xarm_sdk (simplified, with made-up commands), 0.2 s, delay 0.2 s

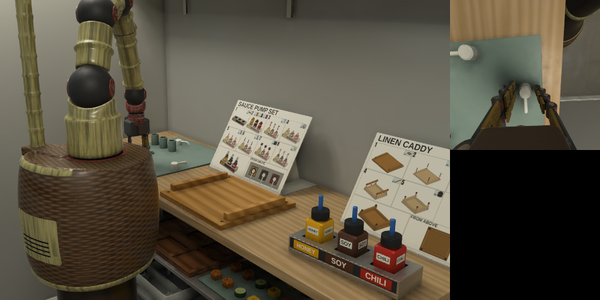R 497 297 33, 0 -1 -100, -95 30 0, 46. Base. Camera -937 -1148 664, 78 56 -28, 58 -82 0
arm.set_servo_cartesian([497.2, 296.6, 32.9, 179.8, -0.4, -107.6])
arm.set_gripper_position(293)
base.move(0.0, 0.0, 0.0)

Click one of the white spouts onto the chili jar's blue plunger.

arm.set_servo_cartesian([497.1, 296.5, 33.0, 179.9, -0.3, -107.7])
arm.set_gripper_position(132)
base.move(0.0, 0.1, 0.0)
